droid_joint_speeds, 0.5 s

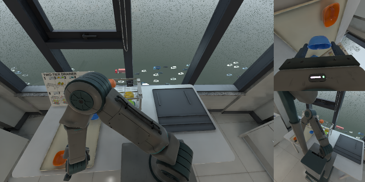R joints -59 46 34 127 59 -51 21, 177 499 101, 45 48 -75, 1 84 55, 81. Torso joints 531. Base. Camera 2 146 790, 66 -4 -75, -6 -100 0

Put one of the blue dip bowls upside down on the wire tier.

[0.14, 0.13, 0.15, -0.15, 0.13, -0.27, 1.17, 0.28, 0.000, 0.000, 0.000, 0.000]
